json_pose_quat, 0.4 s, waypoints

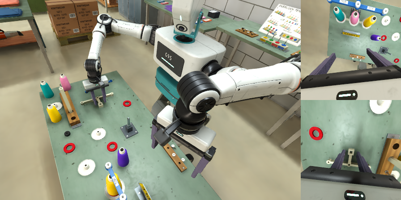R 458 -214 773, 0 0 -100, 100 -5 0, 46. L 409 390 1048, 0 0 -100, 34 -94 0, 128. Base. Camera 610 525 1499, -42 -58 -70, -84 53 6
{"right": {"position": [0.458, -0.214, 0.773], "rotation": [0.000, -0.724, -0.689, 0.001], "gripper": 0.046}, "left": {"position": [0.409, 0.390, 1.048], "rotation": [0.000, 0.985, 0.173, 0.000], "gripper": 0.128}, "base": [0.000, 0.000, 0.000]}

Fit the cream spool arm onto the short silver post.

{"right": {"position": [0.458, -0.215, 0.745]}, "left": {"position": [0.410, 0.390, 1.048]}}
